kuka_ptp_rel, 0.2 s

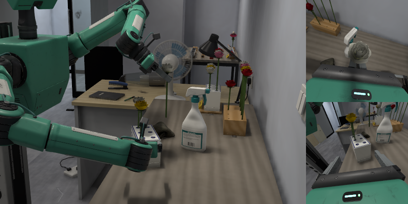R joints 81 53 -100 79 -13 75 -105, 602 -226 138, -24 94 -25, 97 25 2, 110. L joints 123 16 -110 106 -110 83 106, 635 31 312, 72 20 -66, 26 -97 0, 5. Torso joints 585. Base. Camera 931 -1322 630, -24 93 -29, 97 26 1

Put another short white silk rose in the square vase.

R: PTP_REL {A1 0.10, A2 0.02, A3 0.01, A4 0.07, A5 0.00, A6 -0.02, A7 0.11}
L: PTP_REL {A1 -0.46, A2 -5.70, A3 1.45, A4 -2.00, A5 1.44, A6 2.06, A7 3.03}
L: GRIP(6.5)
SET_torso({t1 -1.0})
